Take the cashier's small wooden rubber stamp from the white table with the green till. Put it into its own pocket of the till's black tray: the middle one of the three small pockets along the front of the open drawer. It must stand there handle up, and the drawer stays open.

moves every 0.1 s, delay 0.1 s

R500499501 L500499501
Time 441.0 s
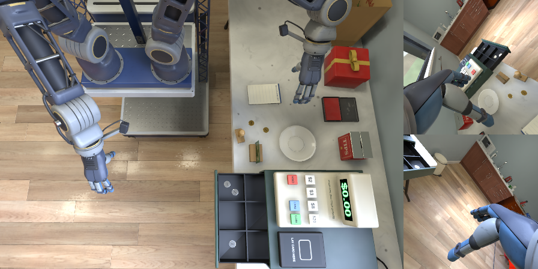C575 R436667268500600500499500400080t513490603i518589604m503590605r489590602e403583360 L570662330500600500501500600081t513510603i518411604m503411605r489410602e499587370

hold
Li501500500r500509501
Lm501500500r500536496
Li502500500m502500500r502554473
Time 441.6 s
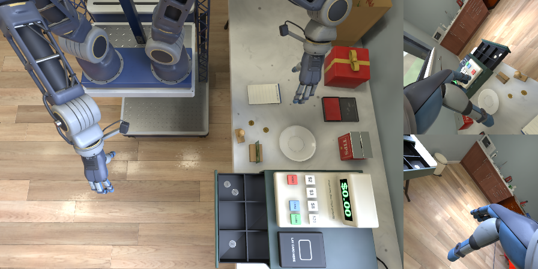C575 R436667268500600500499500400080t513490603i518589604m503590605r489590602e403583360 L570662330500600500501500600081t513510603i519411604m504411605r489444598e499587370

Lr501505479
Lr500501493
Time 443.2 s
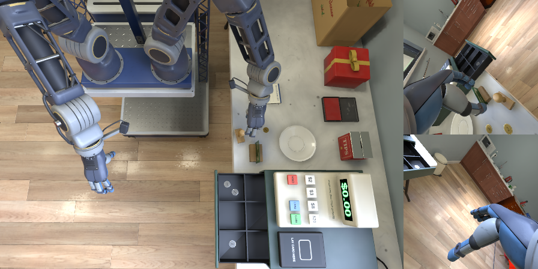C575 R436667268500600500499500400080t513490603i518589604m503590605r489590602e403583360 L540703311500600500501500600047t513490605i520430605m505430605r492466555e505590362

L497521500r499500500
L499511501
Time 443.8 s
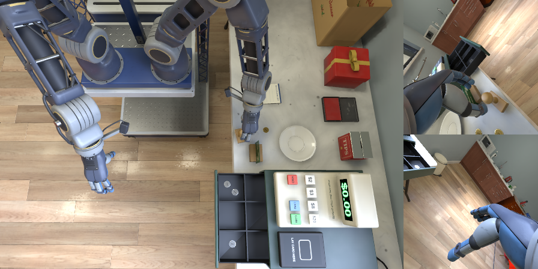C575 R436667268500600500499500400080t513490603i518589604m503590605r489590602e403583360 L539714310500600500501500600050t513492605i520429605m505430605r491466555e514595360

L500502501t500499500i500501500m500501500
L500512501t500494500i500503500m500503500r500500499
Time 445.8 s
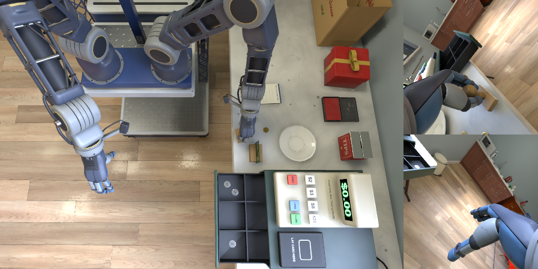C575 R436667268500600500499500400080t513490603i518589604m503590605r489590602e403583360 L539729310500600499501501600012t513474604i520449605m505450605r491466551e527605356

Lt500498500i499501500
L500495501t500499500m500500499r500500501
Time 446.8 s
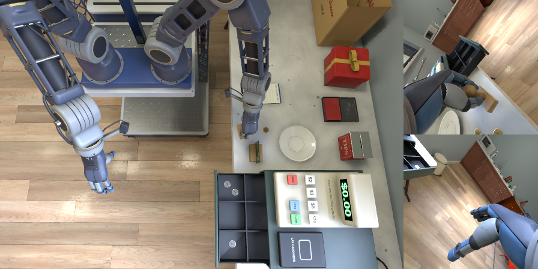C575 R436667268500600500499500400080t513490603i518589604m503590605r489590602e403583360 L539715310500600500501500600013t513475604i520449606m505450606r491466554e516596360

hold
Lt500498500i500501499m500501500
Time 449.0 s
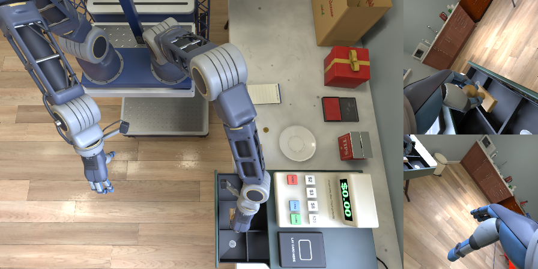C575 R436667268500600500499500400080t513490603i518589604m503590605r489590602e403583360 L527713232500600500523500597012t513475604i520450605m505450605r492466554e509616316

L500523500r500500499
L500517501
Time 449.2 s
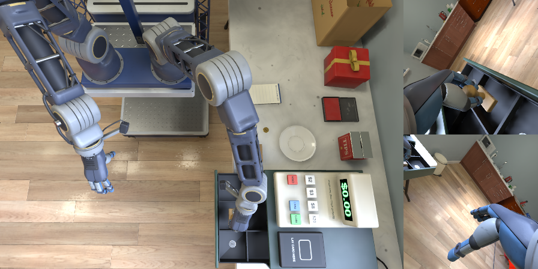C575 R436667268500600500499500400080t513490603i518589604m503590605r489590602e403583360 L527719232500600499523501597012t513474605i520450605m505450605r492466554e512620315

L500511501t500498499
L500507501t500499500
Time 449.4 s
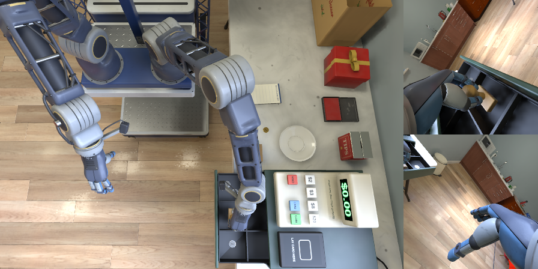C575 R436667268500600500499500400080t513490603i518589604m503590605r489590602e403583360 L527723232500600499523501597011t513474605i520450605m505450605r492466553e514623314

L500503501
L500500501r500500501
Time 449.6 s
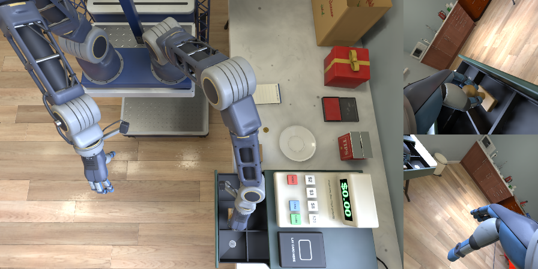C575 R436667268500600500499500400080t513490603i518589604m503590605r489590602e403583360 L527725232500600499523501597012t513474605i520450605m505450605r492466553e515624314

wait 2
Lt500499500
L500497501t500499500i500501500m500501500
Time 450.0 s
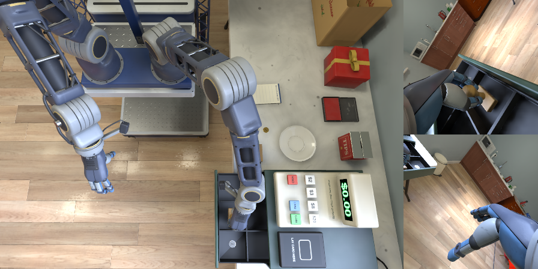C575 R436667268500600500499500400080t513490603i518589604m503590605r489590602e403583360 L528725232500600499523501597012t513474605i520450605m505450605r492466554e515624314

L500496501t500501500i500499500m500499500r500500499
L499495501
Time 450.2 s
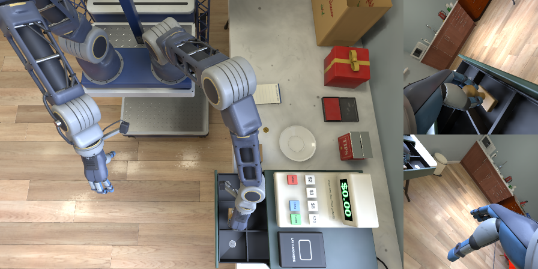C575 R436667268500600500499500400080t513490603i518589604m503590605r489590602e403583360 L528724232500600499523501597012t513475605i520450605m505450605r492466554e515624314

L499491501t500503500i500497500m500497500
L500483501t500501500i500499500m500499500
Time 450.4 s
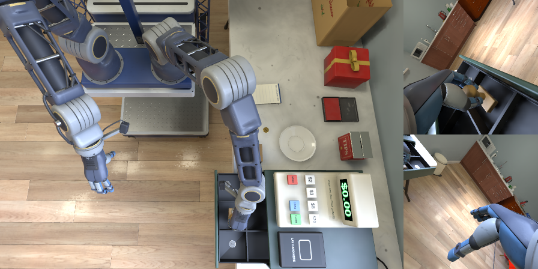C575 R436667268500600500499500400080t513490603i518589604m503590605r489590602e403583360 L527723232500600499523501597014t512475605i520449605m505449605r492466553e515623314

L500470501t500507500i500492500m500491500r500500501
L500459501t500505499i500495500m500494500
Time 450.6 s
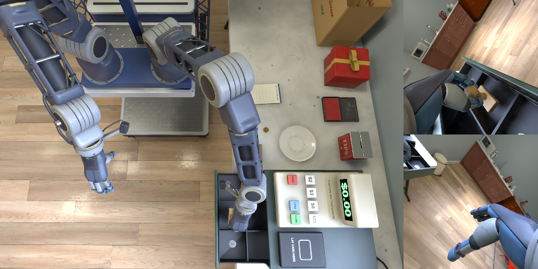C575 R436667268500600500499500400080t513490603i518589604m503590605r489590602e403583360 L528719232500600499523501597017t512477605i520447605m505448605r492466553e514621315

L500454504t500516499i500484500m500483500
L501454508t501528498i500475500m500476500r500500501
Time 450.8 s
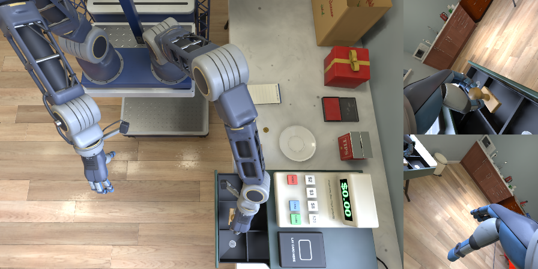C575 R436667268500600500499500400080t513490603i518589604m503590605r489590602e403583360 L528709232500600499523501597027t512481605i520442605m505442605r492466554e510617317

L502462510t501530498i500470499m500474501r500500501
L502472509t500520498m500478499
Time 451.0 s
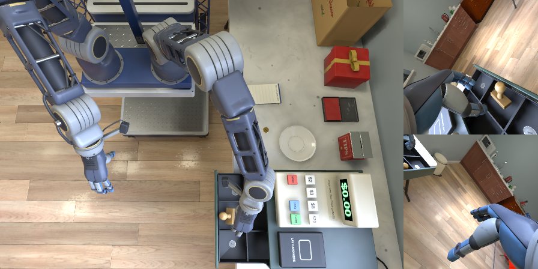C575 R436667268500600500499500400080t513490603i518589604m503590605r489590602e403583360 L528699234500600499523501597058t513497605i520426606m506427606r492466555e506611320

L501485506m500488499
L500495503t500501500
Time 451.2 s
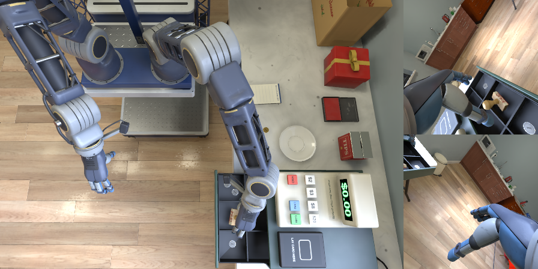C575 R436667268500600500499500400080t513490603i518589604m503590605r489590602e403583360 L529694235500600499523501597081t513511603i520411605m506414606r492466555e505608323

hold
hold
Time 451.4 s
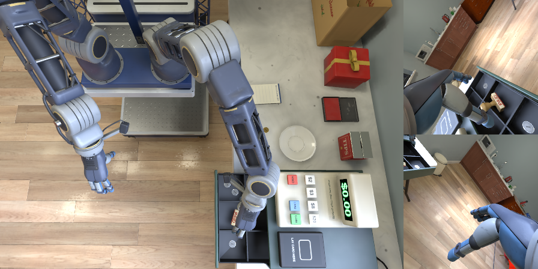C575 R436667268500600500499500400080t513490603i518589604m503590605r489590602e403583360 L528694236500600499523501597081t513511603i520412605m506411605r491466555e504607323

hold
L504503498501500503500t500488501i500512500m500512500
L510507494502500506500e507515487
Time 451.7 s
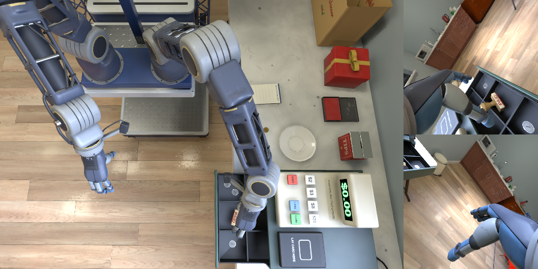C575 R436667268500600500499500400080t513490603i518589604m503590605r489590602e403583360 L529694236500600499523501597081t513511603i520412605m506411605r491466555e504607323

L516512491503499508500t500487501i500512500m500512500
L519516489504498510500m500506500
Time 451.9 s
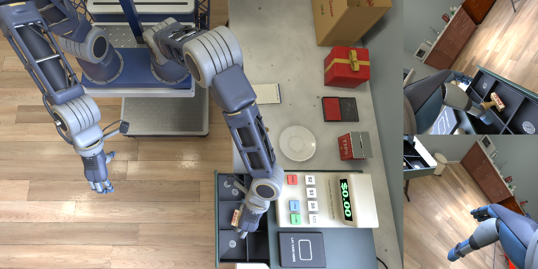C575 R436667268500600500499500400080t513490603i518589604m503590605r489590602e403583360 L531696234495600501523500597072t513505604i520422606m506419605r491466555e506610320

L522522488504498513500i500506500m500505500
L521526488504498514500t500497498m500505500
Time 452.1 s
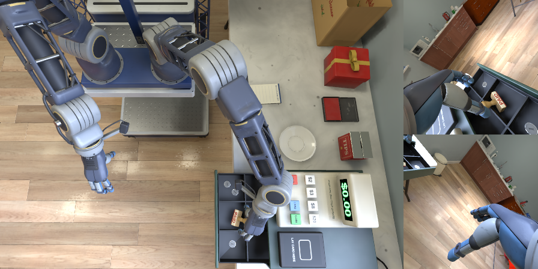C575 R436667268500600500499500400080t513490603i518589604m503590605r489590602e403583360 L535699232488599504521499598060t513497606i520425605m506424605r491466555e510617316

L517526491504498513500t500503500m500503500
L512523494504499510500t500496500i500504500m500506500r500500499
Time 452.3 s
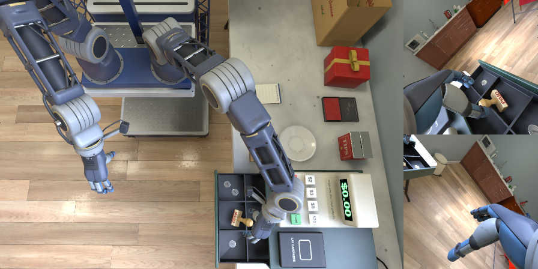C575 R436667268500600500499500400080t513490603i518589604m503590605r489590602e403583360 L539705229477597507520498598056t513496605i520429605m506427605r491466555e516628312

L506518497502499506500t500499500i500501500m500501500r500500501
L502513500t500493500i500502501m500502500r500500499
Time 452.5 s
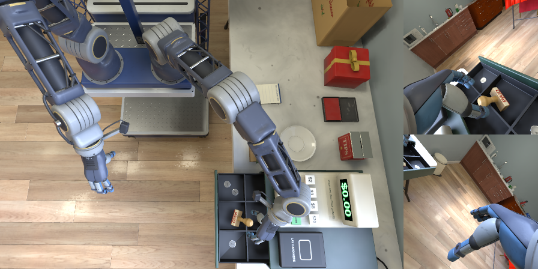C575 R436667268500600500499500400080t513490603i518589604m503590605r489590602e403583360 L542711227469594510520496598055t513497605i520430605m505429605r491466555e520637309

L500506501t500498499i500498500m500499500r500500501
Lt500498500i499500500m500501500
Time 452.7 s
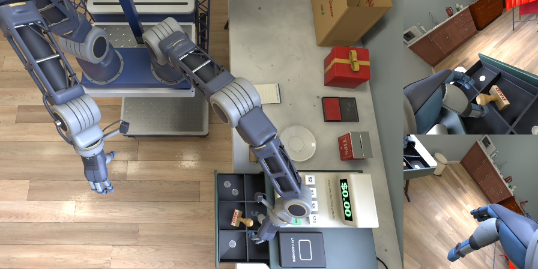C575 R436667268500600500499500400080t513490603i518589604m503590605r489590602e403583360 L542714227467594510519496598051t513493605i520431605m505430605r492466555e521640308

Li500498500m500499500
Li500499500
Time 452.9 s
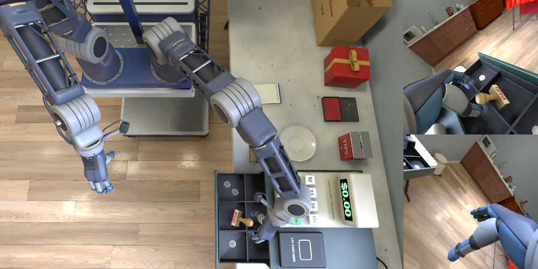C575 R436667268500600500499500400080t513490603i518589604m503590605r489590602e403583360 L542715227467594510519496598049t513492605i520430605m505430605r491466556e521640308

L500499501
L499506500
L498513500
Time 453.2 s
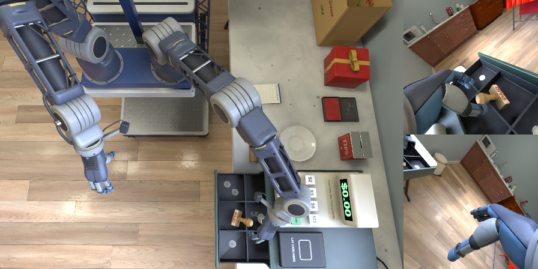C575 R436667268500600500499500400080t513490603i518589604m503590605r489590602e403583360 L542715227467594510519496598050t513491605i520429605m506429605r491466556e521640308

L497515501t500496500i500502500m500502500r500500499
L498514501i500505500m500505500r500501500
